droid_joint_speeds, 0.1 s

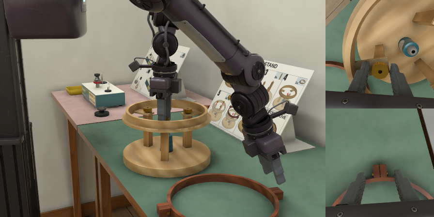R joints 80 47 -121 75 -31 -6 -68, 593 -325 68, 37 5 -93, 14 -99 0, 48. L joints 81 -9 -103 84 -77 -8 156, 351 -119 157, 0 0 -100, 45 89 0, 34. Torso joints 880. Base. Camera 218 -1120 471, 12 95 -27, 99 -13 0

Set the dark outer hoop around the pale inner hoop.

[0.00, 0.00, 0.00, 0.00, 0.00, 0.00, 0.00, 0.57, 0.00, -0.01, 0.00, -0.02, 0.00, 0.01, 0.00, 0.84, 0.000, 0.000, 0.000, 0.00]
